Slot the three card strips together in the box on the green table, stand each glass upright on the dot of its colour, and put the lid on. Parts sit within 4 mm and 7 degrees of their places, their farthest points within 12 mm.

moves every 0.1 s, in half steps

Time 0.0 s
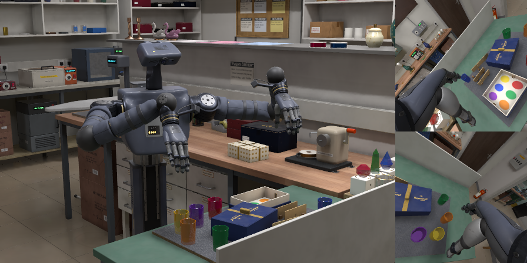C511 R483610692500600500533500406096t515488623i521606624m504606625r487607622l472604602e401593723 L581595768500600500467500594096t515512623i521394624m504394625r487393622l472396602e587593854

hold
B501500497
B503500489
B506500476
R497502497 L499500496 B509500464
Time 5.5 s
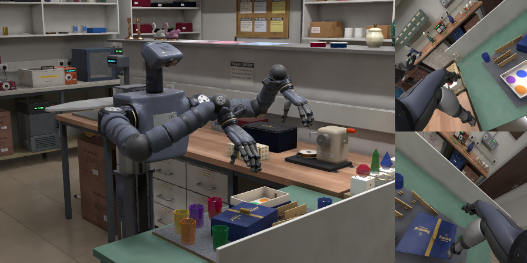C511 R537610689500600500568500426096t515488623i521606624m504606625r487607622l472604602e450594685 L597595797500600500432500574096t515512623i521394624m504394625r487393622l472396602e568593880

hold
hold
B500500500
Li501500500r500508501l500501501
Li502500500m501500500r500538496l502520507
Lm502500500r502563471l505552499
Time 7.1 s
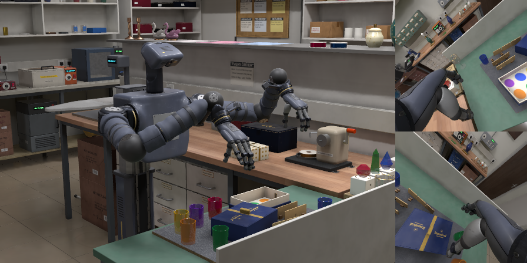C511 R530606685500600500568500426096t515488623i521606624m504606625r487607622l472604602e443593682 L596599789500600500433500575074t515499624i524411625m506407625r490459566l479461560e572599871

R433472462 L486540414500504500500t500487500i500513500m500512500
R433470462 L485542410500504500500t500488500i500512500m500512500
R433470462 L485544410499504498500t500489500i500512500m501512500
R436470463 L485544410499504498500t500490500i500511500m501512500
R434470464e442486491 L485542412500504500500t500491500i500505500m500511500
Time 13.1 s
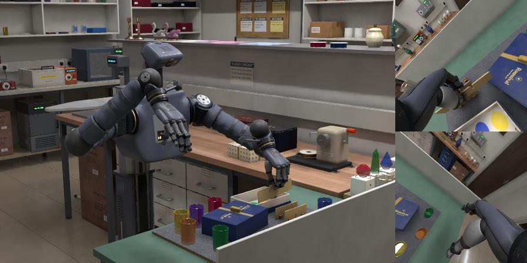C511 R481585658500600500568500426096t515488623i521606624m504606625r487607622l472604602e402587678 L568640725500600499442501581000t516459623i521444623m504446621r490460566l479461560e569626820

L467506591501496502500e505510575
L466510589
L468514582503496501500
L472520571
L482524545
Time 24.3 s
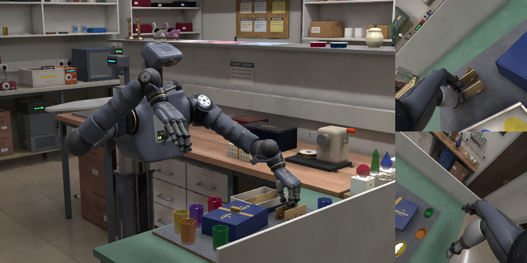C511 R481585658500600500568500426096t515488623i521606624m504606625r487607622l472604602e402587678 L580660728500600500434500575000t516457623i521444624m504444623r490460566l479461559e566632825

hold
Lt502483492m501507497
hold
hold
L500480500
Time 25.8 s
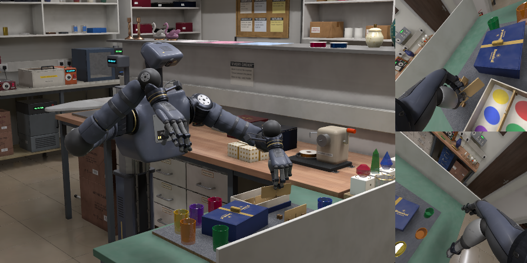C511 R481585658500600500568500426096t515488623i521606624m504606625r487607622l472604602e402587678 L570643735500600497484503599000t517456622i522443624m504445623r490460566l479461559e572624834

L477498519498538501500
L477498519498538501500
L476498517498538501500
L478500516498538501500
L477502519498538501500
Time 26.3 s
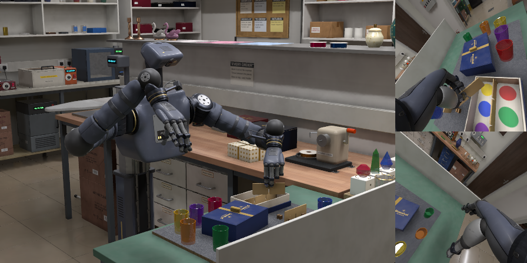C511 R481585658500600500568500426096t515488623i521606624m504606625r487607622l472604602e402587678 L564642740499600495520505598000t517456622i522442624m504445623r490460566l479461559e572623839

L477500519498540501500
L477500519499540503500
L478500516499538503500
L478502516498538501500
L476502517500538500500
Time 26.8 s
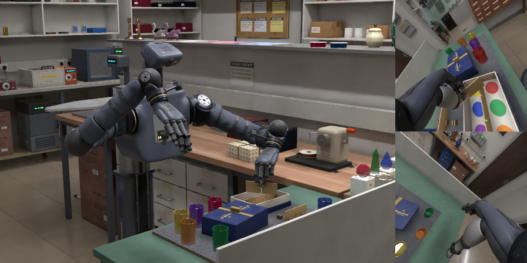C511 R481585658500600500568500426096t515488623i521606624m504606625r487607622l472604602e402587678 L557643744496600494553507585000t517456622i522442624m504445623r490460566l479461559e572623840

L477504519501538502500
L478504516499536503500
L482506515499534503500
L487510511500524500500
L491512505500514500500
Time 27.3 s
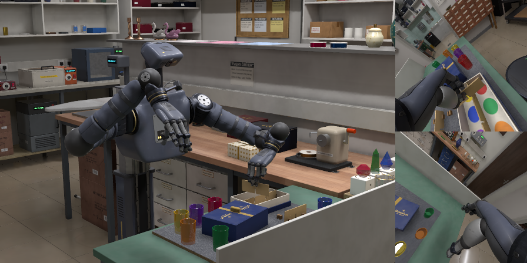C511 R481585658500600500568500426096t515488623i521606624m504606625r487607622l472604602e402587678 L553645748494600495574508566000t517456622i522442624m504445623r490460566l479461559e572624838

hold
L498504501
hold
hold
L501500502496506501500
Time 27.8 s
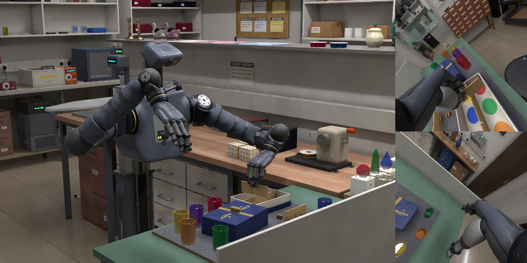C511 R481585658500600500568500426096t515488623i521606624m504606625r487607622l472604602e402587678 L552645748494600496575508565000t517456622i522442624m504445623r490460566l479461559e572624838

L501502504494512500500
L502504506492514501500
L500506506491514503500
L499510504494510502500
L501512502
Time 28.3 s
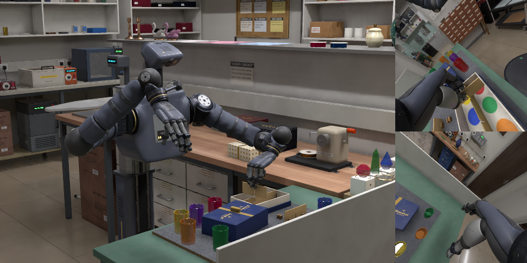C511 R481585658500600500568500426096t515488623i521606624m504606625r487607622l472604602e402587678 L552647749491599490582513556000t517456622i522442624m504445623r490460566l479461559e571626839

L500514500
L499514498500500500500
L498516501
L498518501
L499520503
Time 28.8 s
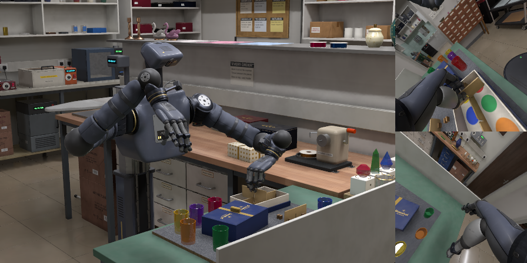C511 R481585658500600500568500426096t515488623i521606624m504606625r487607622l472604602e402587678 L552651749491599490582513556000t517456622i522442624m504445623r490460566l479461559e570627839

L501520502
L503522501
L502522499500500500500
hold
hold
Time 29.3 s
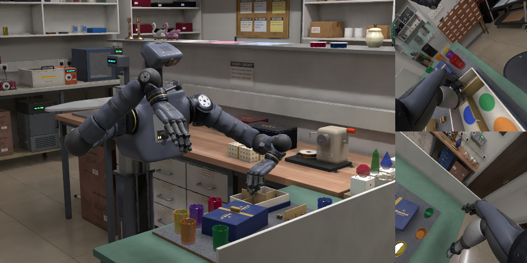C511 R481585658500600500568500426096t515488623i521606624m504606625r487607622l472604602e402587678 L552654749491599489582513555000t517455622i522442624m504445623r490460566l479461559e569628840

hold
hold
L500502500t501492497i500504499m500503499
L501500502t500501500i500501500m500501500
Lt500501500i500499500m500498500
L502498499t500502500i500498500m500497500
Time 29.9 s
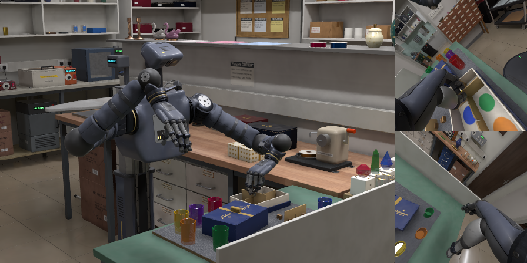C511 R481585658500600500568500426096t515488623i521606624m504606625r487607622l472604602e402587678 L552654749491599490582513555000t517457622i522441624m504443623r490460566l479461559e569628840

L502486499
L502474499i500499500m500499500
L502470499504496494500m500501500
L500476500510494488500t500503500
L500486500519492481500t499507501i501500500m501499501
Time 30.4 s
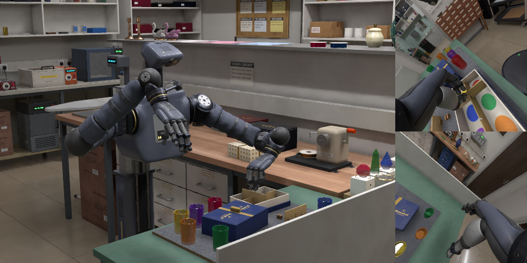C511 R481585658500600500568500426096t515488623i521606624m504606625r487607622l472604602e402587678 L553649749496600493581507558003t517459622i522439624m504442623r490460566l479461559e571625838

L503496501524490477500t498508502i501500501m502497502
L503500501522488479500t499507502i501500501
L502502499517490483500t499504501i501499501m501497501
L500510500511496490500
L501516502504498494500
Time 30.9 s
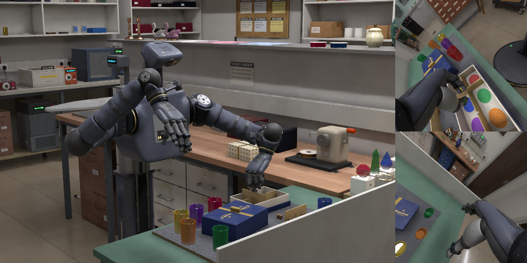C511 R481585658500600500568500426096t515488623i521606624m504606625r487607622l472604602e402587678 L554649750512599510576484563013t515467624i523439625m506439625r490460566l479461559e573622832

L501518504t500501500
L502524506502500499500
L504532505m501499500
L506538506i501497501m501498501
L507542508i502493502
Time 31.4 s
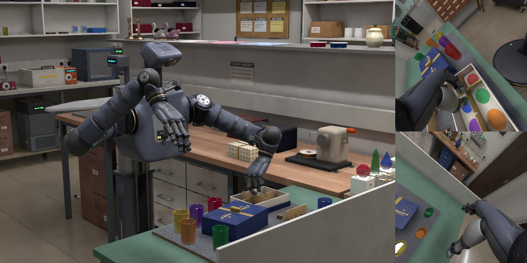C511 R481585658500600500568500426096t515488623i521606624m504606625r487607622l472604602e402587678 L554653750513599510575483564011t515468624i523443624m506441624r490460566l479461559e572623833

L506530504i502492502m500497502
Lm500495503
L499518503i502490503m500493504
L501510502i502489503
L501502502i502488503m501491505
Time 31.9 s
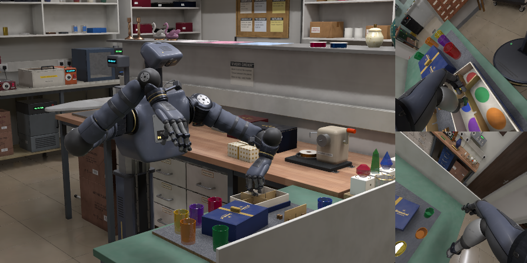C511 R481584658500600500568500426096t515488623i521606624m504606625r487607622l472604602e402587678 L554654750513599510575483564011t515468624i523442624m506442623r490460566l479461559e572623834

L498496501i502488503
L496492499i501489502m501492503
L495494498m500493502
L497498499i500496501m500497501
Li500499500m499503499
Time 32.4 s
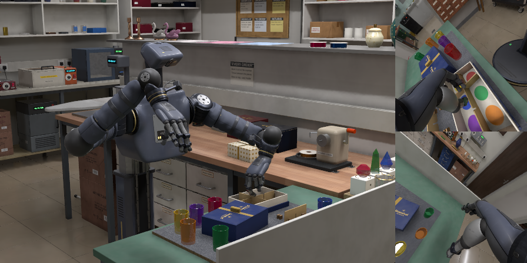C511 R481585658500600500568500426096t515488623i521606624m504606625r487607622l472604602e402587678 L554652750513598511575483564021t515468624i524432627m507433627r490460566l479461559e572623833

Li500501500m500505498
Li500502500
L499498498498498501500t500502500i500503499m500501499
L502494493497496503500i499503499
L503492484493492509500i499503499m500499500
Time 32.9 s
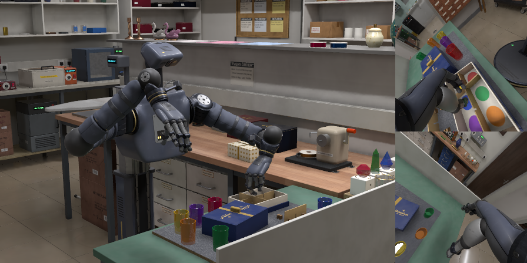C511 R481585658500600500568500426096t515488623i521606624m504606625r487607622l472604602e402587678 L554652749511599510574485565019t515470624i524435626m506437625r490460566l479461559e572623833

L504496475488486513500m500499500
L503504473486484515500
L501510478488486513500
L502516487490490508500
L501522496
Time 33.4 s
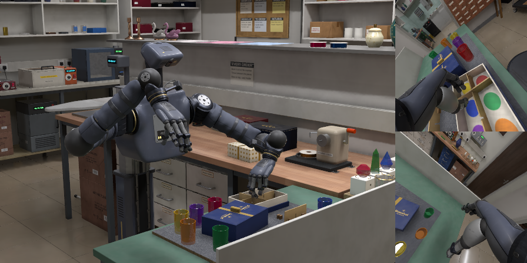C511 R481585658500600500568500426096t515488623i521606624m504606625r487607622l472604602e402587678 L554654744500600500567500574019t515470624i523436626m506436625r490460566l479461559e570626835

L500524500
L500524500
L499520498
hold
hold
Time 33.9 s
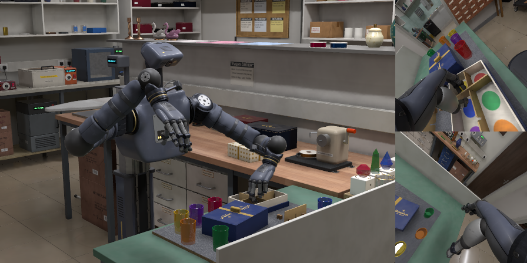C511 R481585658500600500568500426096t515488623i521606624m504606625r487607622l472604602e402587678 L554659743500600500567500574019t515470624i523436626m506436625r490460566l479461559e569628836

hold
Lt501487499i498509499m498512496
Lt503479496i497515495m498514493
Li498515495m499514493
Lt502487496i499513494m500513492
Lt503480491i499514493m501513491
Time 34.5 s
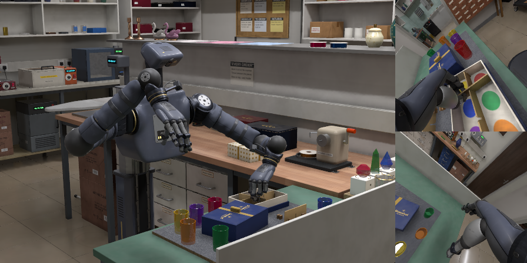C511 R481585658500600500568500426096t515488623i521606624m504606625r487607622l472604602e402587678 L554659743500600500567500574000t517459624i522446623m504447621r490460566l479461559e569628836

Lt503476489
Lm503511492
hold
hold
L498500501501504502500
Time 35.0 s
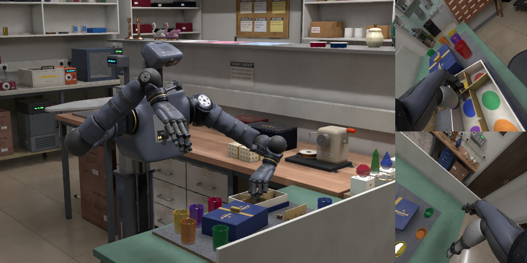C511 R481585658500600500568500426096t515488623i521606624m504606625r487607622l472604602e402587678 L554659743500600500567500574000t517459624i522447623m505449620r490460566l479461559e569628835

L497500499501510502500
L497500497502516499500
L495500498504522499500
L495500498504524501500
L494502496503524501500
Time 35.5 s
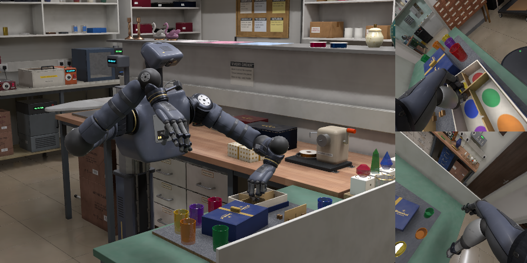C511 R481585658500600500568500426096t515488623i521606624m504606625r487607622l472604602e402587678 L553659743500600503578498563000t518459624i522446623m505449619r490460566l479461559e570628830

L499502496502518499500
L499500498502512499500
hold
L500500500
hold
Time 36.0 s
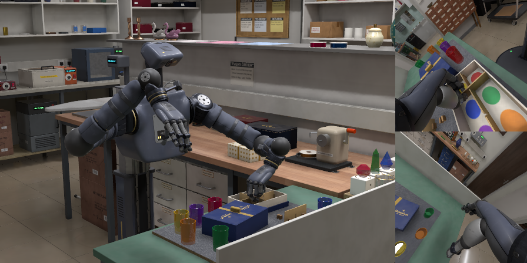C511 R481585658500600500568500426096t515488623i521606624m504606625r487607622l472604602e402587678 L553659743501600504584497555000t518459624i522446623m505449620r490460566l479461559e570627827

hold
L497502499500506500500
L497504499500510500500
L497508499500510500500
L497510499500508500500
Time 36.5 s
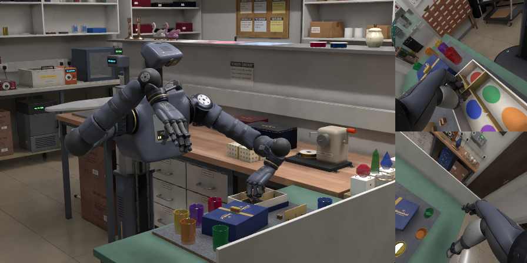C511 R481585658500600500568500426096t515488623i521606624m504606625r487607622l472604602e402587678 L553659742501600504587497550000t518459624i522447623m505449620r490460566l479461559e569627826

L498514501
L500516500
hold
hold
hold
L500506500t501482493i499510496m500508495
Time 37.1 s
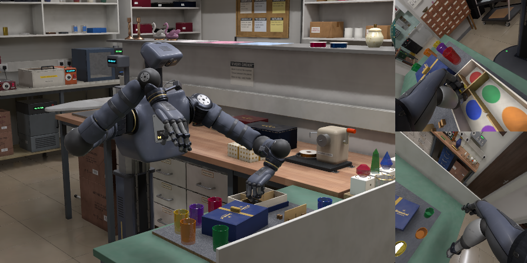C511 R481584658500600500568500426096t515488623i521606624m504606625r487607622l472604602e402587678 L553660742501600503587498548000t518460624i522447623m505449619r490460566l479461559e569628825

L500502500t500494498i500503499m500503499
L500502500t500501500i500499500m500499500
L498500501498500501500t500502500i499498500m500498500
L501488502t500503500i500497500m500497500
L503472501500498500500t500504500i500496500m500496500
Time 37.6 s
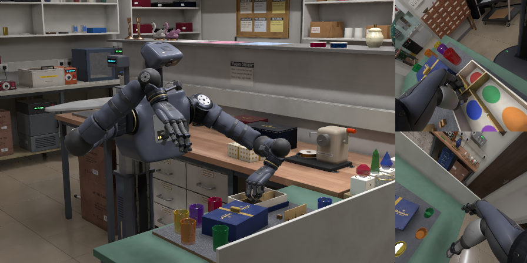C511 R481585658500600500568500426096t515488623i521606624m504606625r487607622l472604602e402587678 L553658742501600503587498549003t518463624i522444623m505446620r490460566l479461559e569627826

L504456499502494499500t499509500i501492501m500490503
L507452495500490500500t498508500i501492502m500491504
L516466492500480500500t498506500m501493504
L524484489500470500500t498503500i501497501m501496503e508488512
L528494488500462500500
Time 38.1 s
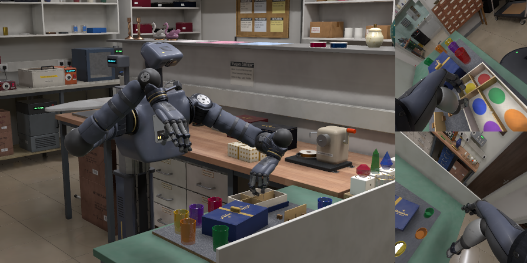C511 R481585658500600500568500426096t515488623i521606624m504606625r487607622l472604602e402587678 L557650740500600504577497563021t516472624i523435625m506436625r490460566l479461559e571624826

L529496487498460501500m500498501
L529498485498462501500
L529498485498462501500
L529500485500460500500
L529500487499460498500
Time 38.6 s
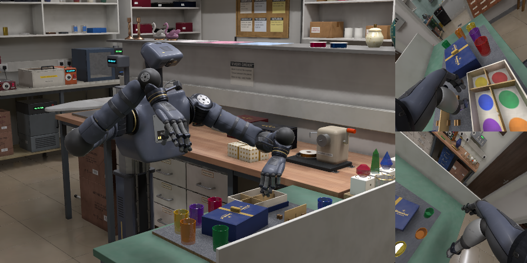C511 R481585658500600500568500426096t515488623i521606624m504606625r487607622l472604602e402587678 L564650736499600503549498587022t515472624i523435625m506435625r490460566l479461559e572623829

L529500487499462498500
L529498487497462499500
L529498485497462499500
L529500485500462500500
L527500486500462500500
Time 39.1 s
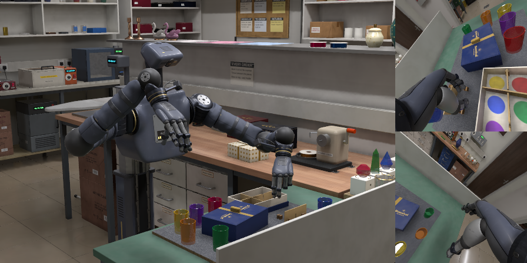C511 R481585658500600500568500426096t515488623i521606624m504606625r487607622l472604602e402587678 L572650733498600502516499599022t515472624i523435625m506435625r490460566l479461559e572624831

L527500486499460498500
L529500485499460498500
L529500485499462498500
L529500485499462498500
L527502486499462498500
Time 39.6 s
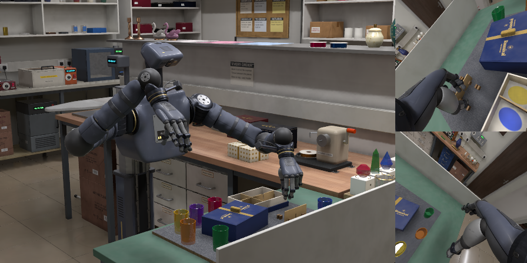C511 R481585658500600500568500426096t515488623i521606624m504606625r487607622l472604602e402587678 L580650729499600501480499598022t515472624i523435625m506435625r490460566l479461559e571624829

L528502488499462498500
L529502487499462498500
L529502485500460500500
L529502485500460500500
L527504486499464498500
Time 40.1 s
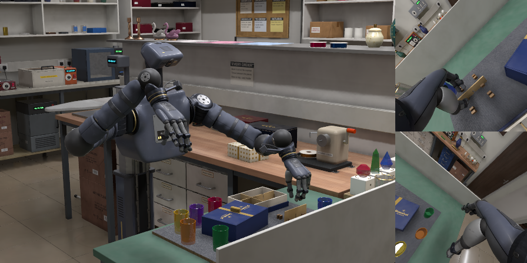C511 R481585658500600500568500426096t515488623i521606624m504606625r487607622l472604602e402587678 L588650725499600500446500584022t515472624i523435625m506435625r490460566l479461559e570625823

L524508489499468498500
L516510492499478498500
L509512497500486500500
L503508497
hold
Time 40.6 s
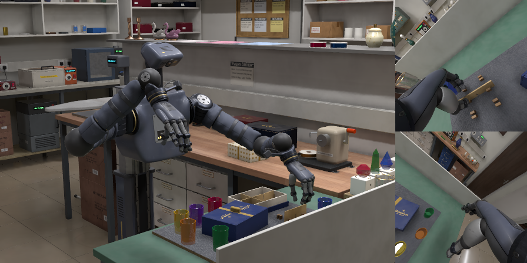C511 R481585658500600500568500426096t515488623i521606624m504606625r487607622l472604602e402587678 L591653723499600499434500575022t515472624i523435625m506435625r490460566l479461559e569626820

hold
hold
L501510502501500497500t500498500m500501500
L501520502t500490498i500504499m500505498r500500499l500500499
L501528502t500498500i500501500m500501500r499500500l500500501
L500528500t501490497i499505499m500505498r500500498l500500499
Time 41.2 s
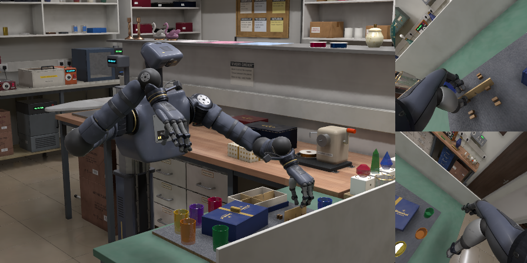C511 R481585658500600500568500426096t515488623i521606624m504606625r487607622l472604602e402587678 L591657723501600500434500575015t515467623i523437625m506437624r490460566l479461559e568628820

L500524500t500503501i500501501m500500501r500500501l500500501
L498520501t500497500i500501500m500502500r500499500l500500499
L498512501t499505502i501499501m500499502r500500501l500500501
L500504500t500496499i500502499m500502499r500500499l500500499
Lt500503501i500500501m500499501r500500501l500500501
Lm500499500
Lt500496501i498505500m498506500r500500501
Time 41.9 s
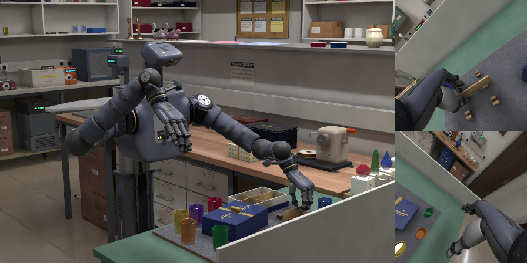C511 R481585658500600500568500426096t515488623i521606624m504606625r487607622l472604602e402587678 L591660723501600500434500576014t515467624i523438626m506438625r490460566l478461560e567629821

Lt502484497i498510497m498510496
Lt502483496i498510496m499510495
Lt502487496i499510496m500510495
Lt503482492i499510496m500509495
Lt503479491i499510496m500509495
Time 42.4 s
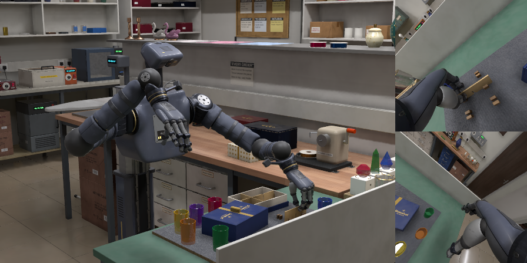C511 R481585658500600500568500426096t515488623i521606624m504606625r487607622l472604602e402587678 L591660723501600500435500576000t516459624i522446624m504446623r490460566l478461560e567629821

hold
hold
hold
hold
L500482500e508488499
L499464503500502500500
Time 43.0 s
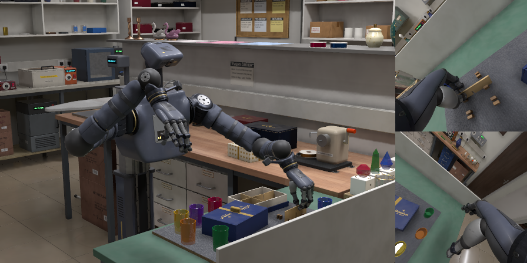C511 R481585658500600500568500426096t515488623i521606624m504606625r487607622l472604602e402587678 L591658723501600500435500576000t516458623i522446624m503446622r490460566l478461560e568628821

L494444508500510500500
L486438514500522500500
L481448519500530500500
L481466524500534500500
L481478524500536500500
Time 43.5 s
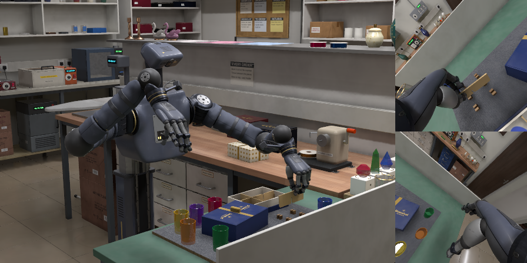C511 R481585658500600500568500426096t515488623i521606624m504606625r487607622l472604602e402587678 L587646728501600500454501589000t517458623i522445624m503447622r490460566l478461560e572623825

L478484523499538503500
L478488523499538503500
L481492524500536500500
L479494525500536500500
L479496525501536502500
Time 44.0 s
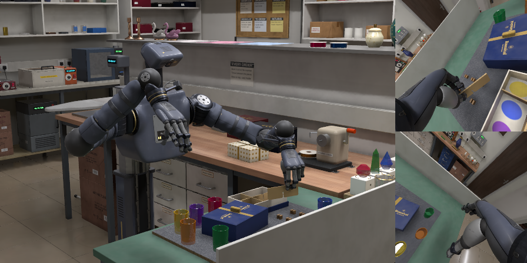C511 R481585658500600500568500426096t515488623i521606624m504606625r487607622l472604602e402587678 L581643734501600499487501599000t517458623i522445624m503447622r490460566l478461560e573622833

L479498525501536502500
L481498524498536501500
L481498524498536501500
L481500524501536502500
L478500523501536502500
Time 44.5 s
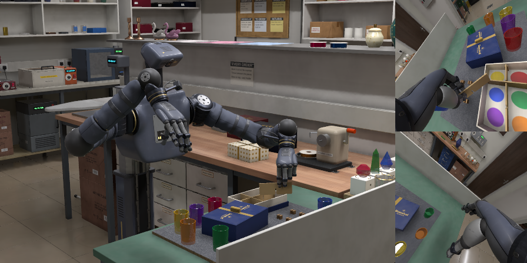C511 R481585658500600500568500426096t515488623i521606624m504606625r487607622l472604602e402587678 L577643740500600499517501599000t517458623i522445624m503447622r490460566l478461560e574621838

L478500523501538502500
L479500525500538500500
L481502524500536500500
L481502524501536502500
L481502524501536502500
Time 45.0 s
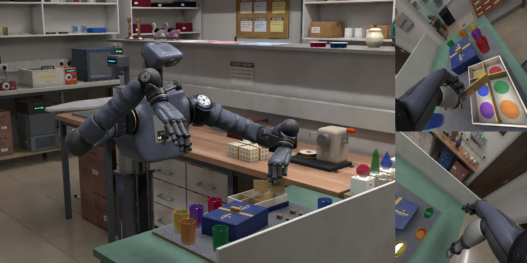C511 R481585658500600500568500426096t515488623i521606624m504606625r487607622l472604602e402587678 L571643747499600499552502585000t517458623i522445624m503447622r490460566l478461560e574621840

L478502523501536502500
L478504523501536502500
L480504522500534500500
L484506521500530500500
L488510515501520502500
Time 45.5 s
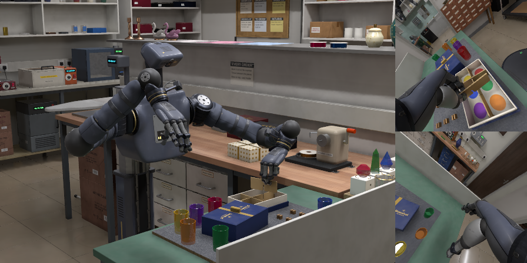C511 R481585658500600500568500426096t515488623i521606624m504606625r487607622l472604602e402587678 L566645753498600499575502566000t517458623i522445624m503447622r490460566l478461560e573621839

L492512507501512502500
L497508503
hold
hold
hold
L502502499502506499500
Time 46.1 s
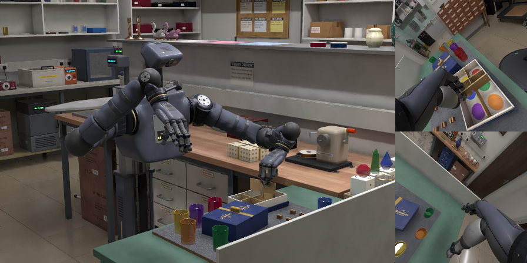C511 R481585658500600500568500426096t515488623i521606624m504606625r487607622l472604602e402587678 L565646753497600500578502563000t517458623i522445624m503447622r490460566l478461560e573622839

L502504499506510500500
L501506497507512502500
L501508497507512502500
L500510500504508501500
L500510500
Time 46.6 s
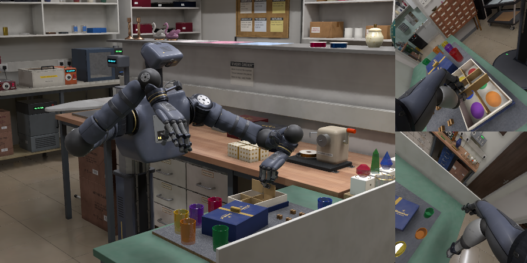C511 R481585657500600500568500426096t515488623i521606624m504606625r487607622l472604602e402587678 L565648753497600505583500556000t517458623i522445624m503447622r490460566l478461560e573621835

L500512500
L500514500
L500514500e500498506
L500516500
L501518502
